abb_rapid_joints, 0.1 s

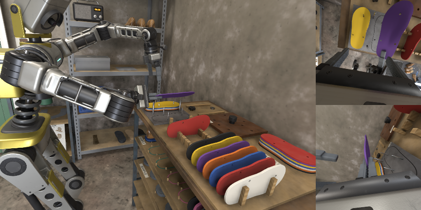R joints 70 21 -100 104 -23 -79 -21, 557 -5 150, 99 13 -3, 4 -54 -84, 3. L joints 116 15 -109 72 -72 81 -123, 550 69 240, 21 2 -98, 7 -100 0, 110. Torso joints 429. Base. Camera 249 -863 439, 31 88 -35, 95 -31 7
T_ROB_R: MoveAbsJ [70.0,21.3,-99.9,103.9,-23.0,-78.9,-21.3], vmax, fine, tool0;
T_ROB_R: g_MoveTo 3.3;
T_ROB_L: MoveAbsJ [116.5,14.9,-109.2,71.5,-72.1,81.1,-123.4], vmax, fine, tool0;
T_ROB_L: g_MoveTo 110.0;
Set_torso [428.5];
Set_base [0.0,0.0,0.0];

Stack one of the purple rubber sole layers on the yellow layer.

T_ROB_R: MoveAbsJ [66.3,12.3,-97.5,96.3,-25.2,-79.2,-15.0], vmax, fine, tool0;
T_ROB_R: g_MoveTo 0.0;
T_ROB_L: MoveAbsJ [116.4,15.0,-109.2,71.6,-72.1,81.0,-123.4], vmax, fine, tool0;
Set_torso [429.3];
Set_base [-0.1,0.0,0.0];
